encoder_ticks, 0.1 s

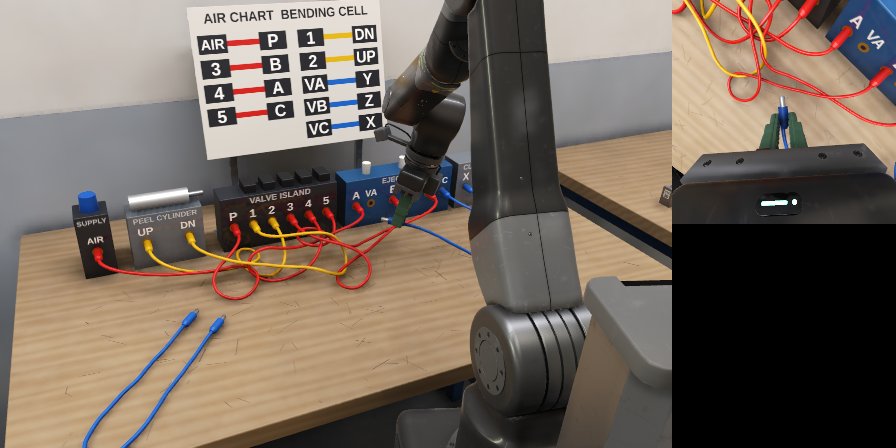R joints -9 38 86 17 50 -66, 575 67 104, 10 24 -97, 91 -42 -1, 13. Torso joints 478. Base. Camera -433 259 642, 88 -6 -48, -6 -100 2
1947,2481,3021,2238,2612,1292,13,478,0,0,2048

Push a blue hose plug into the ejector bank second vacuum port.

1985,2526,2946,2201,2605,1462,0,478,0,0,2048
